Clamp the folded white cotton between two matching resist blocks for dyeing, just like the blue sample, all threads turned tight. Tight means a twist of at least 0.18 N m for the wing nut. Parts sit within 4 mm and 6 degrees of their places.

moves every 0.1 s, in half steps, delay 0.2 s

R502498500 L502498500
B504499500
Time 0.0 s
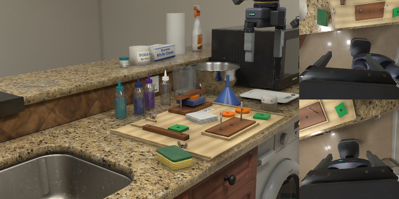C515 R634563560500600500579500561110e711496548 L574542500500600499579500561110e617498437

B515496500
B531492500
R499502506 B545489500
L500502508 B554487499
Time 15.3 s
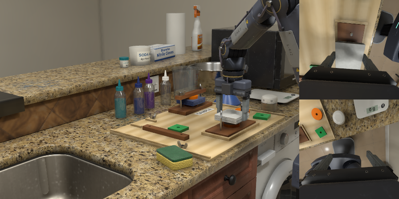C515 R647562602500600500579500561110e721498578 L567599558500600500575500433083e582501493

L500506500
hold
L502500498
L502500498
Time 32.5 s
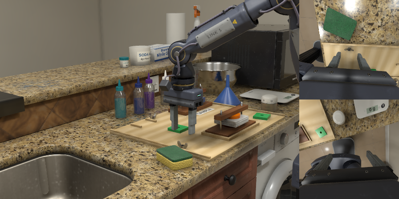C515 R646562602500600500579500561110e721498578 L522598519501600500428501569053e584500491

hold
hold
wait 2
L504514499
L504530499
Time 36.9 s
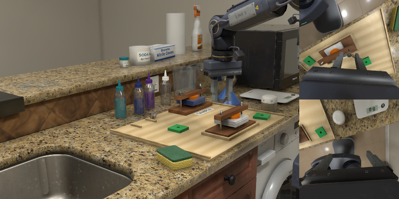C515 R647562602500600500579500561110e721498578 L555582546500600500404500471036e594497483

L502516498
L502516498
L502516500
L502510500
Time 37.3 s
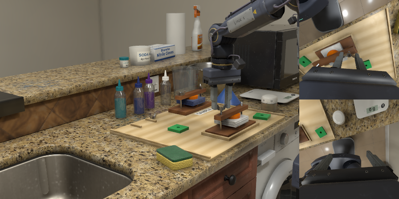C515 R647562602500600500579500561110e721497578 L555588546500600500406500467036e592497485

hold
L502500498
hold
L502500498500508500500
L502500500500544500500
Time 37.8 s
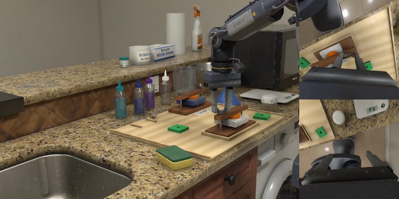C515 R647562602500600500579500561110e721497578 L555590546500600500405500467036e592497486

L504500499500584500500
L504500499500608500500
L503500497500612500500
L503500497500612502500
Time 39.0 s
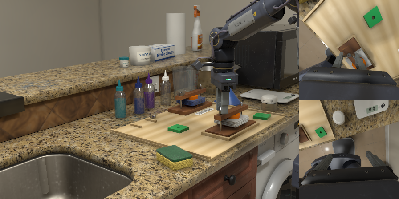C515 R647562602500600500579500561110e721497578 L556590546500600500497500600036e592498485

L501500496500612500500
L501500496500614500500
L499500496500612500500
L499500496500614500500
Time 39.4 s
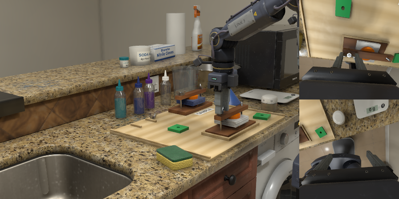C515 R647562602500600500579500561110e721497578 L556590545500600500576500565036e592498484

L499500496500610502500
L499500496500614502500
L499500496500612500500
L498500498500612500500
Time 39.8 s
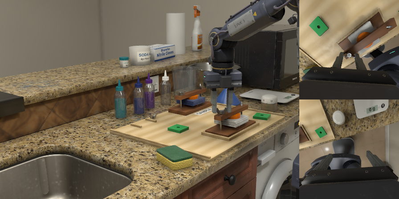C515 R647562602500600500579500561110e721497578 L555590545500600500600500491036e592498484

L498500498500612502500
L498500500500610502500
L498500500500612502500
L500500500500612502500
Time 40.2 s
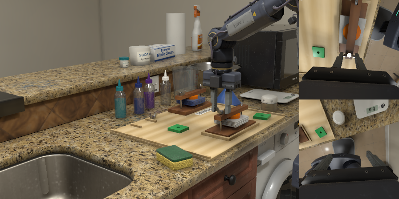C515 R647562602500600500579500561110e721497578 L555590545501600500563500422036e592498485

L500500500500610502500
L500500502500610502500
L500500502500610502500
L502500502502612502500
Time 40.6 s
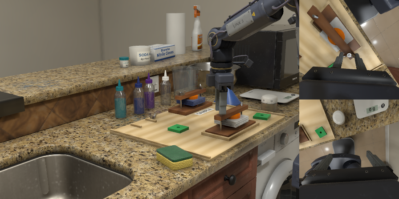C515 R647562602500600500579500561110e721497578 L555590546500600499489500401036e591498485

L502500502502606502510
L502500500500570500508
L502500500500528500500
hold
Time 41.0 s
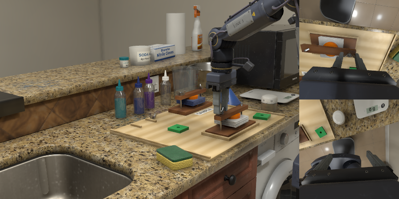C515 R647562602500600500579500561110e721497578 L555591546500600500429500429036e591498485

hold
hold
hold
hold
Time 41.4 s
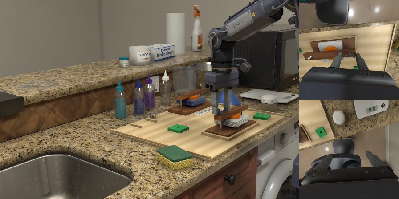C515 R647562602500600500579500561110e721498578 L555591546500600500421500439044e591498485

L502498498500456500500
L502498498500412500500
L502498498500390500500
L502498500502390500500
L502500500502388500500
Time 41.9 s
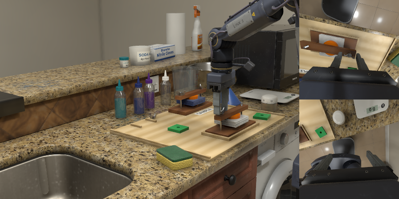C515 R647562602500600500579500561110e721497578 L555591546500600500459500409044e591498485

L502500500500390500500
L502500498500388498500
L502500498500388500500
L502500498500388500500
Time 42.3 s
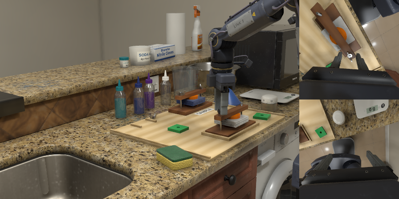C515 R647562602500600500579500561110e721497578 L555591546500600500526500403044e592498485

L502498500500390500500
L502498500500388498500
L502500498500390500500
L502500498500388500500
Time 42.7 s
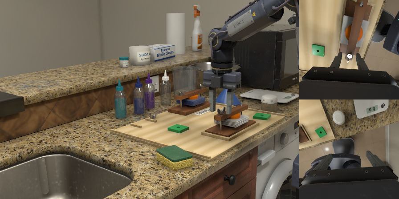C515 R647562602500600500579500561110e721497578 L555591546500600500587500450044e592498485

L502498498502390500500
L502498500502388500500
L503500497500388500500
L503500497500388498500
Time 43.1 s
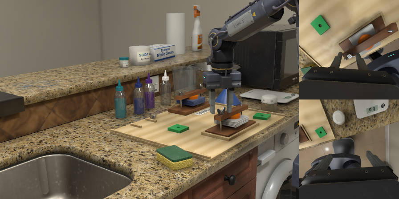C515 R647562602500600500579500561110e721497578 L555591546500600500593500536044e592498485

L502500498500388498500
L502500500500388500500
L502500500500388500500
L502498498502388500500
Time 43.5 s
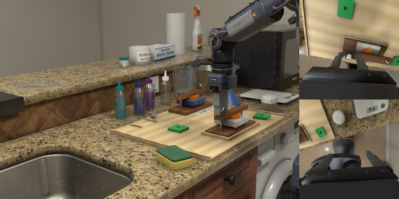C515 R647562602500600500579500561110e721497578 L555591546500600500549500587044e592498485

L502498498502388500500
L502500498500388500500
L502500498500390500494
L502500498500390500500
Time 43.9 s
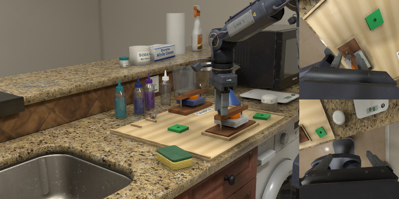C515 R647562602500600500579500561110e721497578 L555591545500600500462500593044e592498485

L504498499502396500500
L504498499500434500500
L502498498500474500500
hold
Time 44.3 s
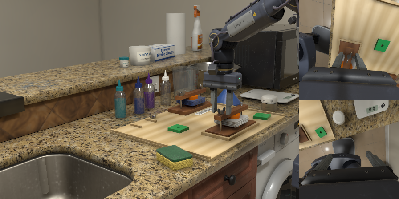C515 R647562602500600500579500561110e721497578 L556591545500600500415500552038e592497485

L500500500500500500462
L502500500
hold
hold
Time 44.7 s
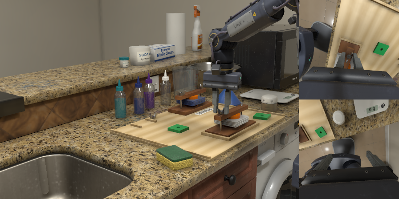C515 R647562602500600500579500561110e721497578 L555591545500600500412500548013e592497486

hold
hold
L502498498500544500500
L502498498500586500500
L502498498500606500500
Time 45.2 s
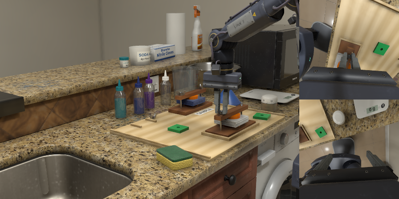C515 R647562602500600500579500561110e721497578 L555591545500600500413500550013e592497486

L502498498500608500500
L502498498500608500500
L502498498500610500500
L502498498500608502500
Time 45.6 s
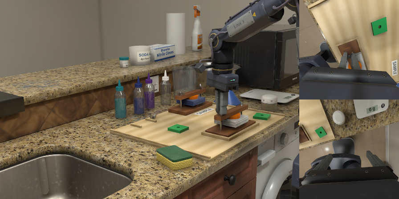C515 R647562602500600500579500561110e721498578 L555591545500600500471500596013e592498485

L502498498500608502500
L502498498500610500500
L502498498500608500500
L502498498500608502500
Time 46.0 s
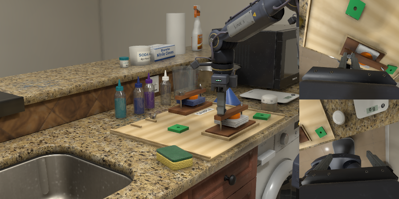C515 R647562602500600500579500561110e721497578 L555591545500600500554500584013e592498485

L502498498500610502500
L502498498500610502500
L502498498500610500500
L502498498500610500500
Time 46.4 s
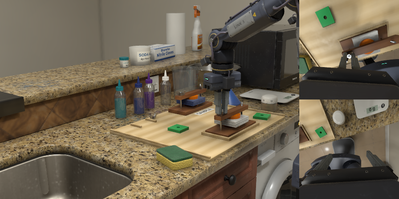C515 R647562602500600500579500561110e721497578 L556591545500600500597500523013e592498485

L499498496500608502500
L499498496500608502500
L500498498500608502500
L500500498498608502500
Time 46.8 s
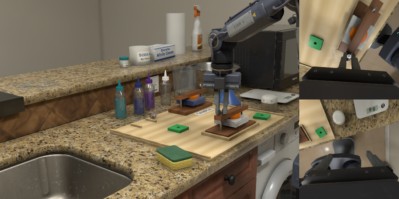C515 R647562602500600500579500561110e721497578 L556591545501600500590500456013e592498485

L500500498500608502500
L500498498500608502500
L500498498500610502500
L500500498500610502500
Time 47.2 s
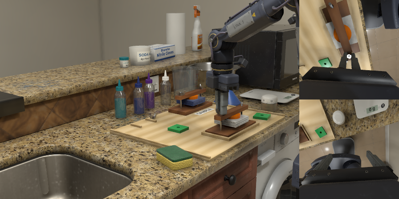C515 R647562602500600500579500561110e721497578 L556591545501600500525500403013e591498485

L500500498500612502500
L500500498500610502500
L500500498500604502531
L500500498500566502500
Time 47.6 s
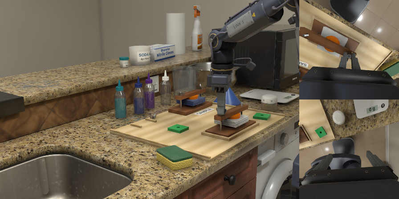C515 R647562602500600500579500561110e721497578 L556592545501600500450500414013e591498485

L500500498500528502500
hold
hold
L502498500
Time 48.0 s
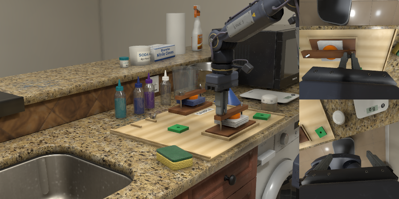C515 R647562602500600500579500561110e721498578 L555592545500600500426500432025e591498485

hold
hold
hold
hold
L502498500502456500500
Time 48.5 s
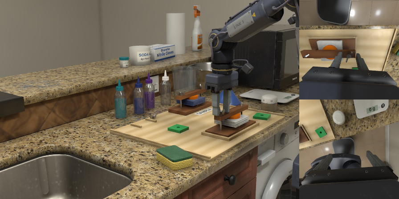C515 R647562602500600500579500561110e721498578 L555592545500600500427500432044e591498485

L502500500502414500500
L502500498500392498500
L502500498500390498500
L502498498500390500500
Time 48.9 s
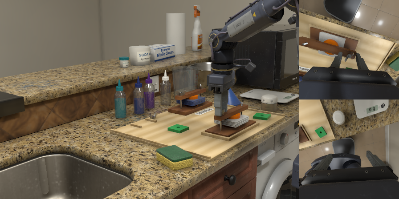C515 R647562602500600500579500561110e721497578 L555592545500600500467500406044e591498485

L502498500500390500500
L502498500500392500500
L502498500500388500500
L502498498500390500500
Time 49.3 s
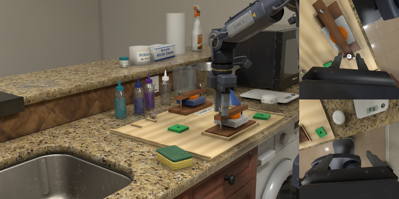C515 R647562602500600500579500561110e721497578 L555592546500600500543500410044e592498485

L502500498500388500500
L502500498500388500500
L502500500502390500500
L502498500502390498500
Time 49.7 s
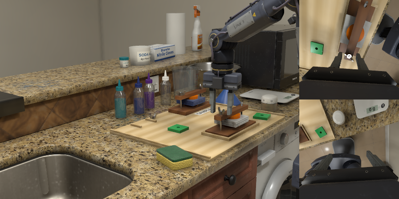C515 R647562602500600500579500561110e721497578 L555592545500600500594500466044e592498485

L502498500500390498500
L502498498500388500500
L502498498500388500500
L502498498500388500500
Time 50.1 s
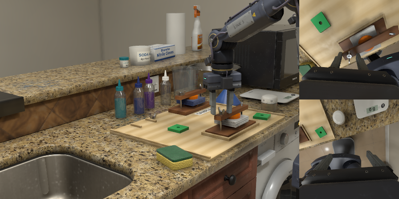C515 R647562602500600500579500561110e721497578 L555592545500600500591500542044e592498485

L502500500500390500500
L502500500502390500500
L504498499502390500500
L502498498500388500500
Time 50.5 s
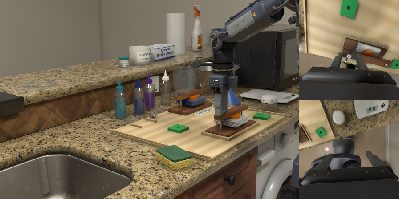C515 R647562602500600500579500561110e721497578 L555592545500600500535500594044e592498485

L502498498500392498500
L502500500502390498500
L502500500502388500500
L502498500500390500500
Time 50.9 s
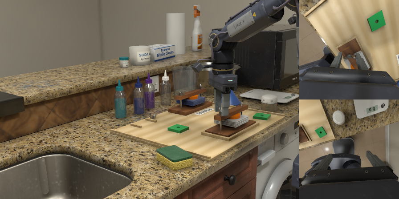C515 R647562602500600500579500561110e721497578 L556592545500600500457500591044e592498485

L502498498500390500500
L502498498500388500500
L502500498500388500494
L502498500500390500500
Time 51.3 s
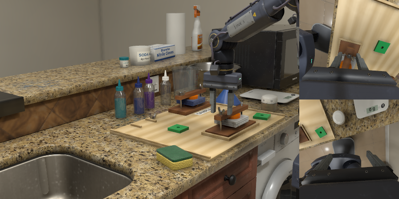C515 R647562602500600500579500561110e721497578 L556592545500600500406500534044e592497485

L502498500500398500500
L502498500500434500500
L502500500500472500500
hold
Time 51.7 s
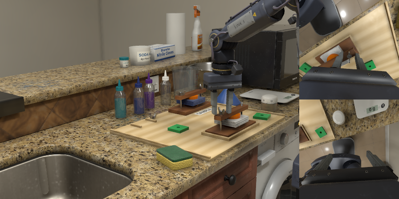C515 R647562602500600500579500561110e721497578 L556591545500600500404500472038e592497486

L502498498500500500462
L502498498
hold
hold
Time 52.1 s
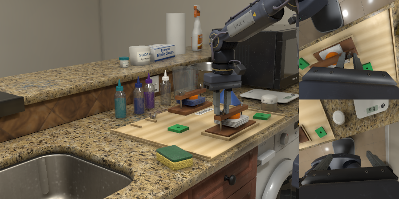C515 R647562602500600500579500561110e721497578 L556591545500600500406500466014e592497486

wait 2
L502500500500544500500
L502500500500588500500
L504500499500610500500
L504500499500610500500
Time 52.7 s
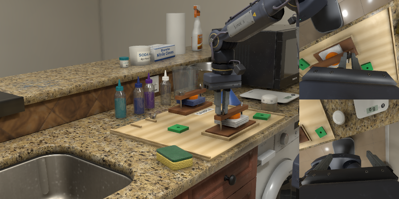C515 R647562602500600500579500561110e721497578 L556591545500600500401500485014e592497486

L504500499500610500500
L504500499500612500500
L504500499500610500500
L503500497500608500500
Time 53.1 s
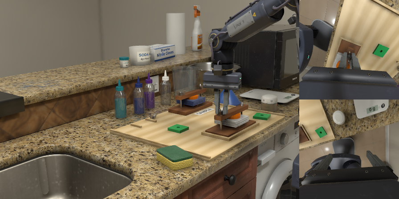C515 R647562602500600500579500561110e721497578 L556592545500600500420500560014e592497486

L503500497500610502500
L503500497500612502500
L503500497500610500500
L503500497500610500500
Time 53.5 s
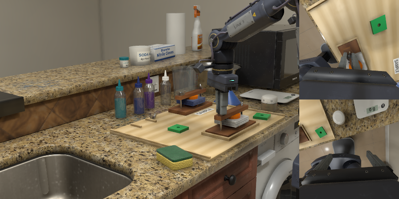C515 R647562602500600500579500561110e721497578 L556591545500600500485500599014e592498485

L503500497500608500500
L503500497500612500500
L503500497500610500500
L503500497500610500500
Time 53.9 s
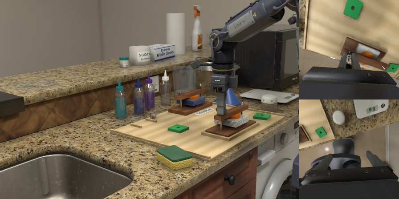C515 R647562602500600500579500561110e721497578 L556592545500600500559500581014e592498485

L503500497500612500500
L503500497500612500500
L502500498500612500500
L502500498500612500500
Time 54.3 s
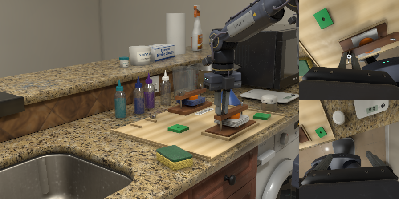C515 R647562602500600500579500561110e721497578 L556592545500600500599500516014e592498485

L502500498500612502500
L502500498500612502500
L502500498500612502500
L502500498500610502500
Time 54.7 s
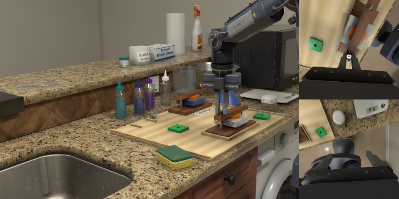C515 R647562602500600500579500561110e721497578 L556592546500600500587500450014e592498485

L502500498500610502500
L502500498500612502500
L502500498500610502500
L502500498500612502500
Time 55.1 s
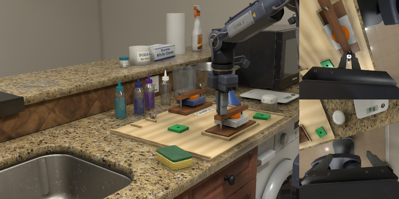C515 R647562602500600500579500561110e721497578 L556592545500600500516500401014e592498485

L502500498500608502500
L502500498500604500530
L502500498500566500500
L502500498500528500500
